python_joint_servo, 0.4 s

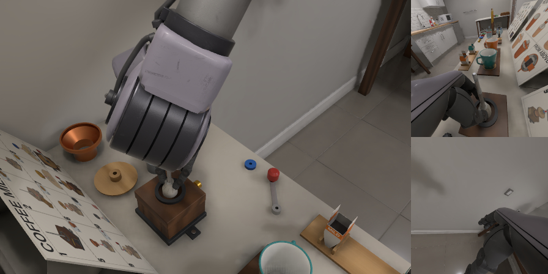R joints -43 117 121 20 -28 99, 487 -386 1169, 0 0 -100, 100 0 0, 96, tips 15 -12 123, 26 105 124, 5 106 125, -16 106 122, -40 102 103. L joints -28 29 104 52 -102 -96, 101 376 868, -33 23 -91, 36 93 10, 6, tips 15 -31 125, 21 -58 126, 5 -45 63, -12 -43 56, -28 -40 51. Torso joints 725. Base. Camera -375 383 1455, 70 -11 -70, -13 -99 2
right.servo_j([-0.743, 2.039, 2.113, 0.355, -0.485, 1.729])
right.gripper.move(0.096)
right.move_thumb(0.015, -0.012, 0.123)
right.move_index(0.026, 0.105, 0.124)
right.move_middle(0.005, 0.106, 0.125)
right.move_ring(-0.016, 0.106, 0.122)
right.move_little(-0.040, 0.102, 0.103)
left.servo_j([-0.481, 0.500, 1.809, 0.909, -1.782, -1.684])
left.gripper.move(0.006)
left.move_thumb(0.015, -0.031, 0.125)
left.move_index(0.021, -0.058, 0.126)
left.move_middle(0.005, -0.045, 0.063)
left.move_ring(-0.012, -0.043, 0.056)
left.move_little(-0.028, -0.040, 0.051)
torso.move(0.725)
base.move(0.000, 0.000, 0.000)

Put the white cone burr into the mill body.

right.servo_j([-0.743, 2.040, 2.113, 0.354, -0.484, 1.730])
left.servo_j([-0.482, 0.504, 1.811, 0.913, -1.781, -1.683])
left.gripper.move(0.008)
left.move_thumb(0.015, -0.029, 0.125)
left.move_index(0.021, -0.059, 0.126)
left.move_little(-0.027, -0.040, 0.052)
